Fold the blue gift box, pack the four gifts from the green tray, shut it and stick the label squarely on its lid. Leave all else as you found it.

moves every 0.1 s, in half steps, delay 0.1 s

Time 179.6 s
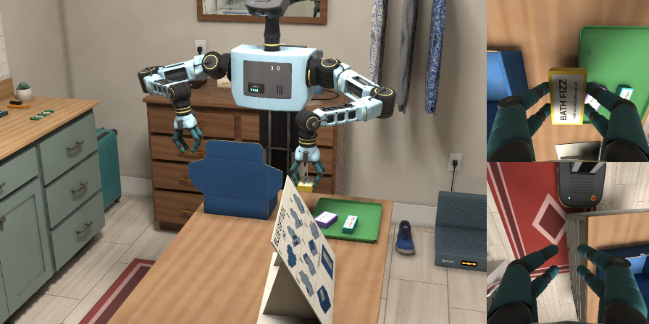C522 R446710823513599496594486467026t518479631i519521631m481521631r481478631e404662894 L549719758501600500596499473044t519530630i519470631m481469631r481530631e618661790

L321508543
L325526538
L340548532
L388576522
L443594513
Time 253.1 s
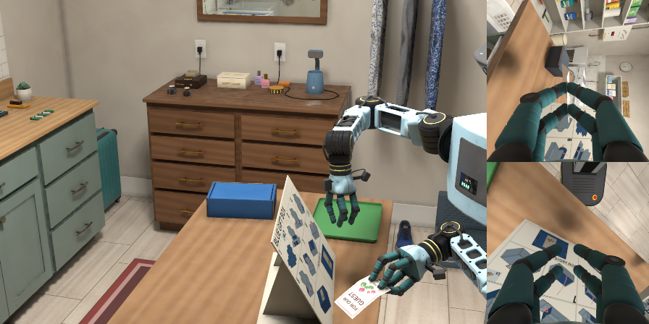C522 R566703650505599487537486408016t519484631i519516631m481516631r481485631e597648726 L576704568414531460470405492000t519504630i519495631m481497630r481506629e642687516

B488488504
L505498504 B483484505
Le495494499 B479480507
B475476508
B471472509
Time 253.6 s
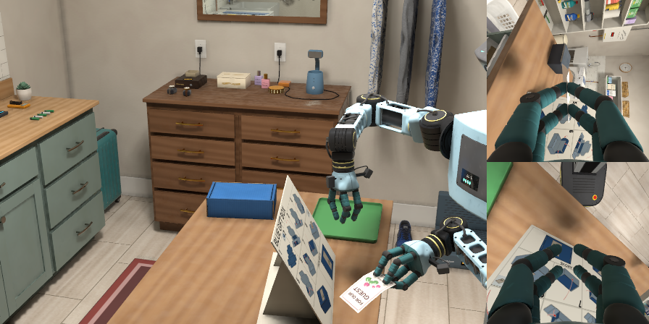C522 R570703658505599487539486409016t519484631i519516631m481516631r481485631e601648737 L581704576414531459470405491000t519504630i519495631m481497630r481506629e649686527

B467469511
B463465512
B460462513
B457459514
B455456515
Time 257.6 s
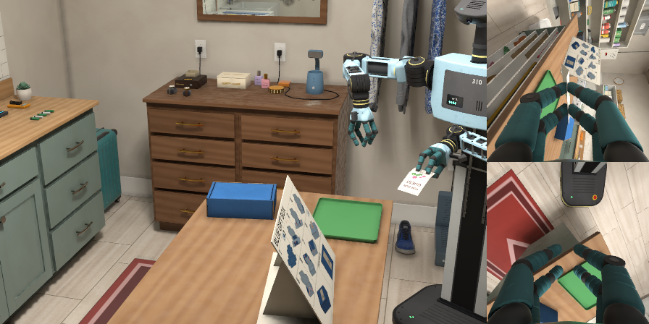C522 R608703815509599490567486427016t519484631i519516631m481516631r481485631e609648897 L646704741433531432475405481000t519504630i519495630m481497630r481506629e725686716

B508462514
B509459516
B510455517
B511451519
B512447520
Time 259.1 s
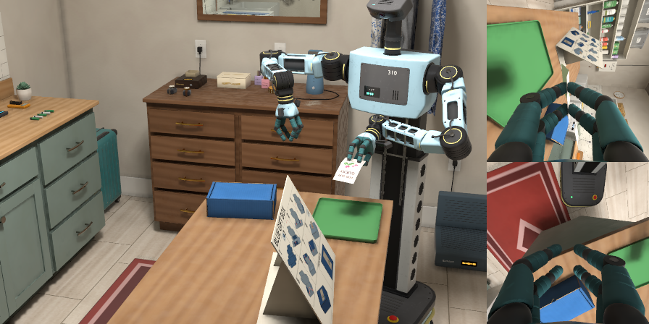C522 R539702832511599492582486445016t519484631i519516631m481516631r481485631e517648912 L592703769450530419480405477000t519504630i519495630m481497630r481506629e671686764

Li499543458m499541457r499462468 B516429526
B516431526
B517432528
B515434527
B514437525
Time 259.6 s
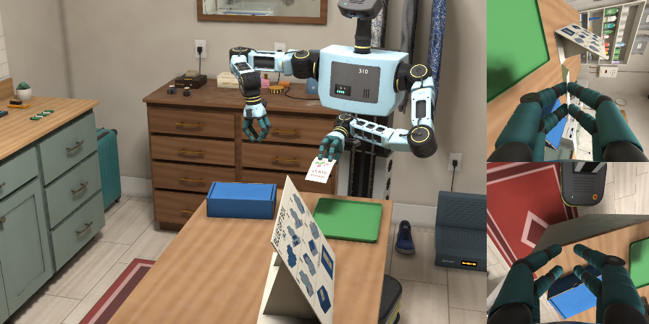C522 R509703831512599494586487451016t519484631i519516631m481516631r481485631e487647917 L567705773457532415482405474000t519504630i519495630m481497630r481506629e646687778

B513439523
B513441522
B512444522
B512447521
B512449519
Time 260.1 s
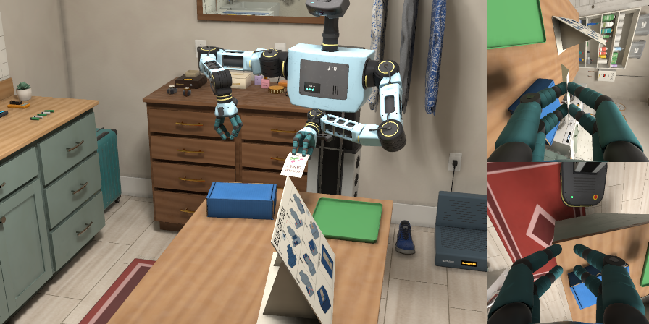C522 R480703834512599494590486460016t519484631i519516631m481516631r481485631e449647914 L544704782465531411484405473000t519504630i519495630m481497630r481506629e621687792

B510449515
B509453514
B509459517
B509465515
B507471513
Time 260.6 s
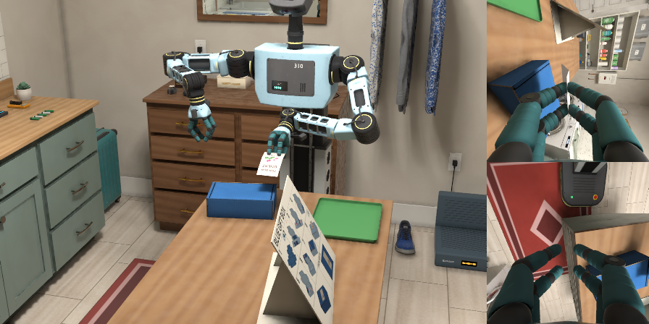C522 R457704833514599495593485465016t519484631i519516631m481516631r481485631e423648907 L523705784471532410485405472000t519504630i519495630m481497630r481506629e608686798

B505476510
B504481508
B503485506
B502489504
Lt500471480r499462469 B501493502
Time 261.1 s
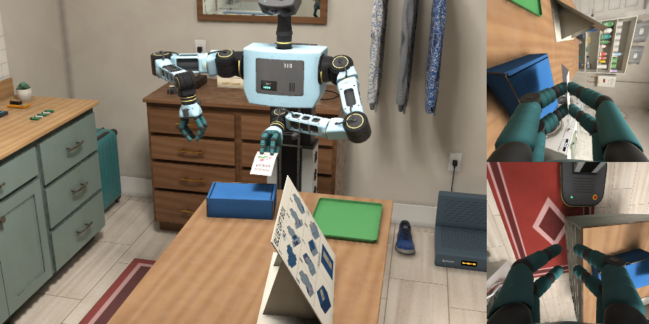C522 R450703833513599495594486468016t519484631i519516631m481516631r481485631e414648906 L518704786473531409486405472000t519504630i519495630m481497630r481506629e601687801

hold
hold
hold
hold
hold
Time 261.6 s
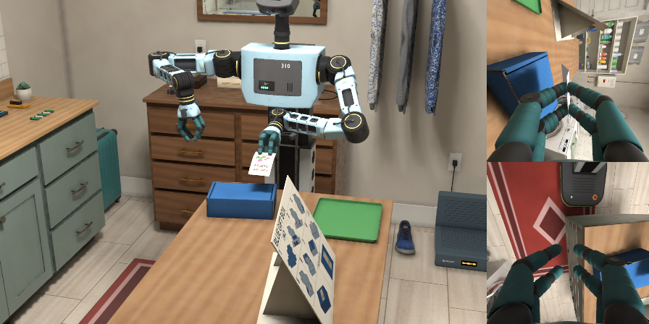C522 R449702833513599495594486468016t519484631i519516631m481516631r481485631e412648906 L518704786474531409487405472000t519504630i519495630m481497630r481506629e600687802

R521506460496468500500 L454510485506490499500
R540510418488434500500 L408522471512482497500
R555514381484408500500 L365540456519474496500
R555516370484400500500 L359554453521472497500
R560514369481398500500 L398544469517480497500
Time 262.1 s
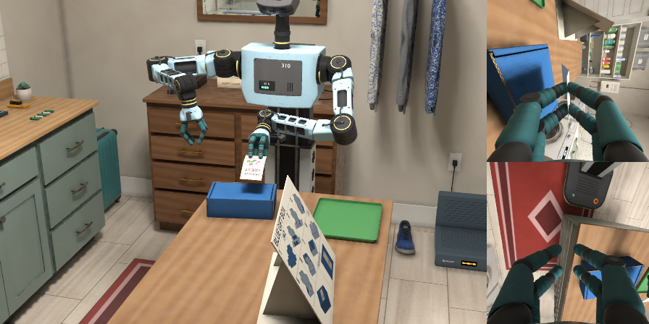C522 R454704822515599495599485496016t519484631i519516631m481516631r481485631e412653893 L506707782482535408488407466000t519504630i519495630m481497630r481506629e586689803

R562512373481398500500e538526364 L449524488
R566510373479398501500e548518369
R566512373479398501500e559512372 L502502503
R564514369479398501500e569506378
R560516369479398501500
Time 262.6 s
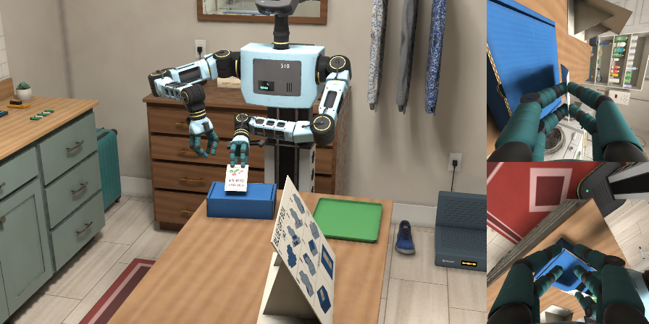C522 R467706792519598496570489570016t519484631i519516631m481516631r481485631e423660859 L493712778491542410490410459000t519504630i519495630m481497630r481506629e572690808

R557514369479398501500
R556512379479404501500
R542508415485430502500 L504500502
R525504455
hold
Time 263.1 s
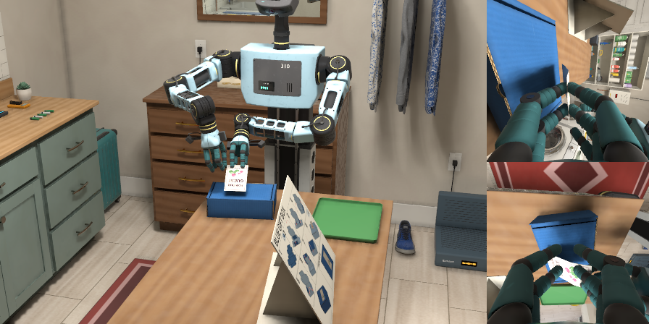C522 R477709769521598499516497599016t519484631i519516631m481516631r481485631e438660842 L493712778490542410490410458000t519504630i519495630m481497630r481506629e572690808

R502500499496498500500
hold
hold
hold
hold
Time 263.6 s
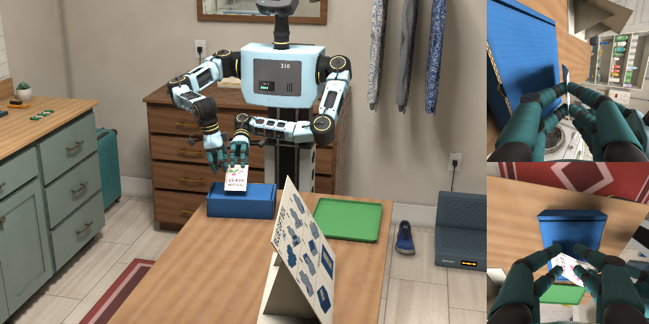C522 R477709767521598498511500599016t519484631i519516631m481516631r481485631e440660841 L493712778490542410490410459000t519504630i519495630m481497630r481506629e572690808

R503500501 L504504500
R503500501
hold
hold
L498508497
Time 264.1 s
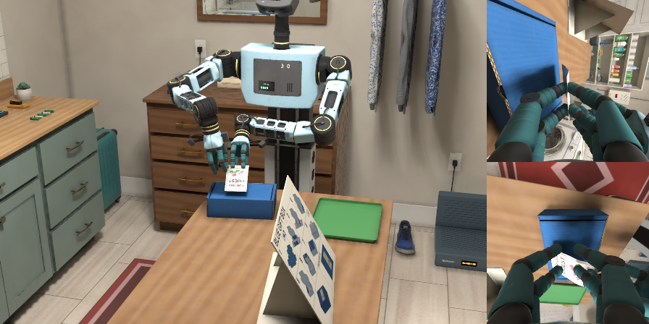C522 R478709767521598498511500599016t519484631i519516631m481516631r481485631e440660840 L493713778490542410490410459000t519504630i519495630m481497630r481506629e572690808

L494516494t500471481i499543457m499541457r499462468
L495528496
R506506499501500502500 L497538499501502502500
R526534485502500511500 L501544506507502500500
R553566471502500522500 L503546510515502498500
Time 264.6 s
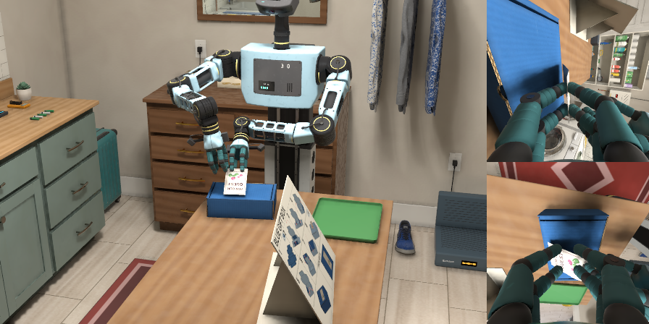C522 R478709767520598498511500599016t519484631i519516631m481516631r481485631e441660839 L492717777490543410490410458000t519505630i519495630m481497630r481506629e572691809

R569584471502500531500 L504544511521500497500
R573582482502500531500 L506540510522500498500
R555568495501500525500 L505528509516500500500
R533554501500500516500
R515544503
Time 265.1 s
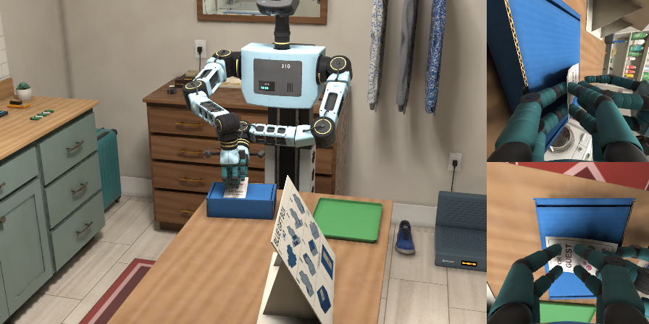C522 R489723762504600501511499599016t519484631i519516631m481516631r481484631e456663832 L493725778490553416489415448000t519505631i519495630m481497630r481506629e573693810

R505536501498500504500 L499502503502500499500
R501528502
R501524502
hold
hold
